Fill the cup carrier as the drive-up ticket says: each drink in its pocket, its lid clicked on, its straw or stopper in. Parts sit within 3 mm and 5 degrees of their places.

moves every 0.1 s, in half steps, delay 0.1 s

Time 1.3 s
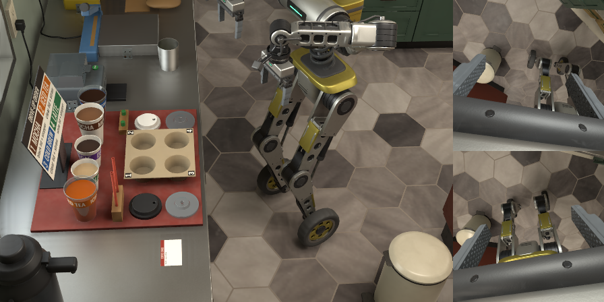C544 R512812721500600500452500588110e486771787 L546806627500600500452500588110e618753628

hold
B500500504
B500500513
B500500526
B500500539
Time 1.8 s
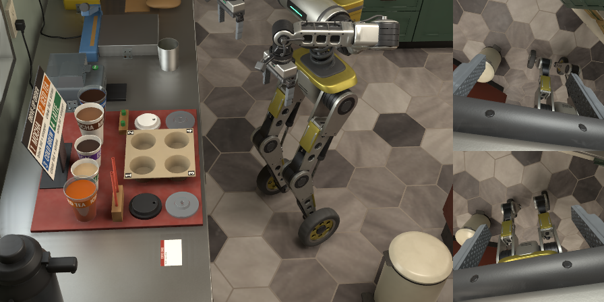C544 R512812718500600500448500586110e484771783 L550806625500600500448500586110e622753629

R502500498 L502500500 B500500550
L504500499 B500500559
B500500566
B500500572
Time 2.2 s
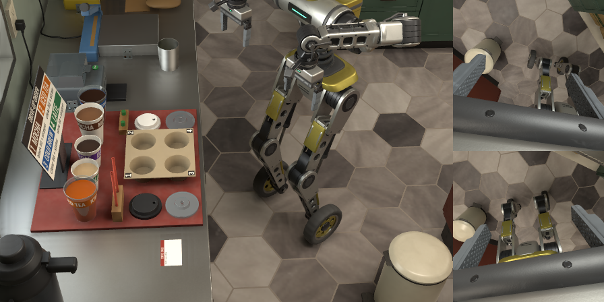C544 R518812704500600500434500575110e479771763 L572806619500600500434500575110e642753636

B500500575
B500500575
B500500572
R500500500 L500500500 B500500568
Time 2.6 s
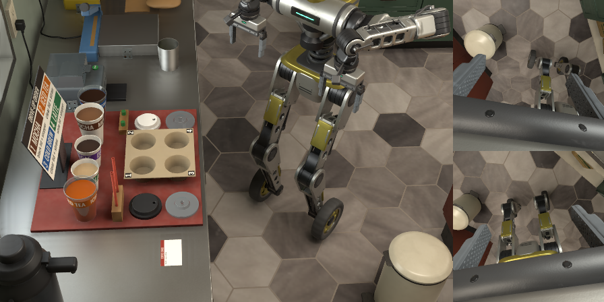C544 R529812688500600500419500558110e478771736 L600806617500600500419500559110e665753649

B500500561
B500500552
B500500542
L498500500 B500500530
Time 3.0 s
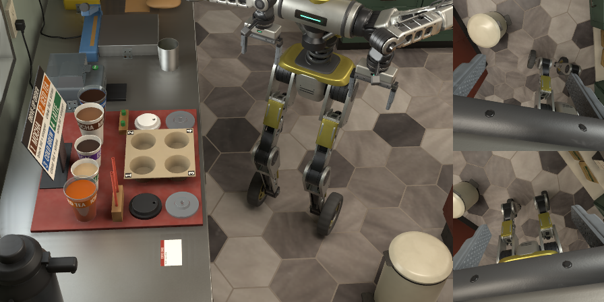C544 R539812678500600500410500544110e480771717 L621806620500600500411500545110e679753662

R498500500 B500500517
L496500499 B501500506
R498500502 B505500503
B513500506
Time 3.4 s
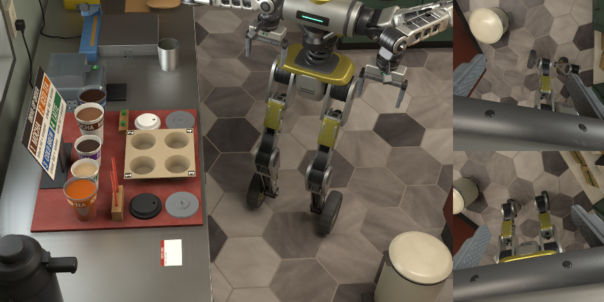C544 R541812676500600500409500541110e481771713 L624806620500600500409500542110e681753664

B521500510
B528500514
B535501518
B541501521
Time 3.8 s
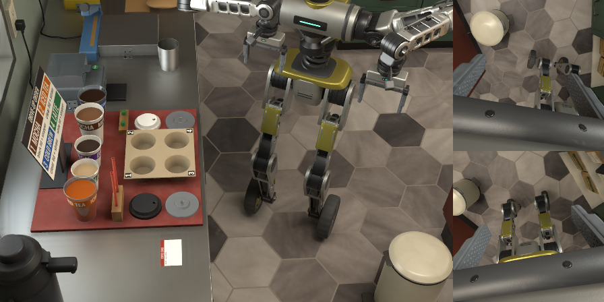C544 R539811663500600500407500538110e477771698 L624806611500600500407500538110e679753657

L502500498 B547501524
B552501527
B557502529
B561502531
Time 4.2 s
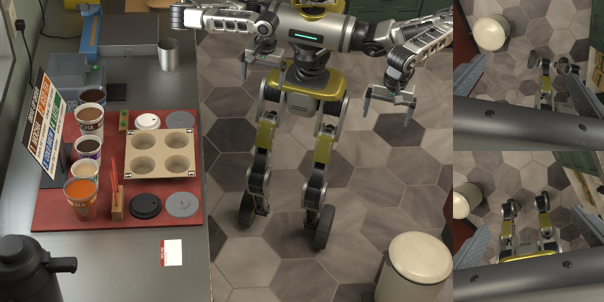C544 R537812638500600500405500530110e473771668 L626806593500600500405500530110e678753644

B565502533
L500502500 B568502535
R500500498 B570502535
B571502536
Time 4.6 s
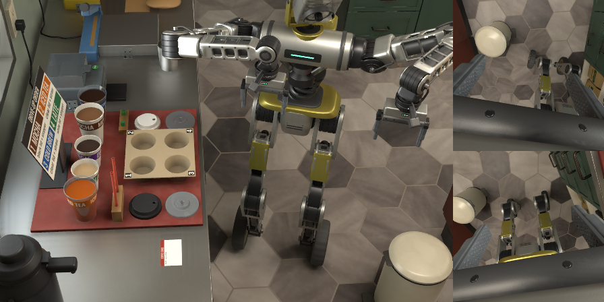C544 R537812605500600500402500520110e470771628 L631806570500600500402500520110e677753625

B571502536
B571503536
B569503535
B567502535
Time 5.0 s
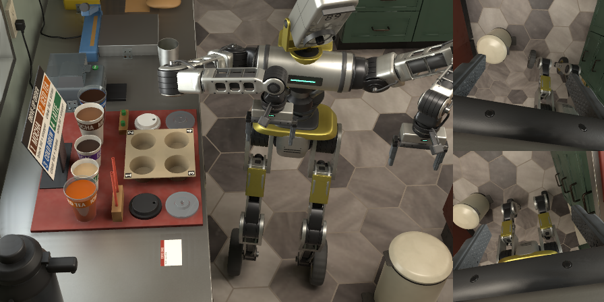C544 R541812570500600500400500509110e473771586 L638806546500600500400500509110e678753606

B565502533
B561502531
B557501529
B552501527
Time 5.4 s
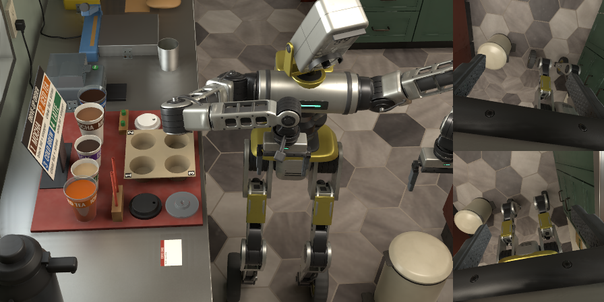C544 R548812541500600500400500499110e478771550 L647807525500600500400500500110e680753590

B547501524
B540501520
B534501517
L498498502 B527500514
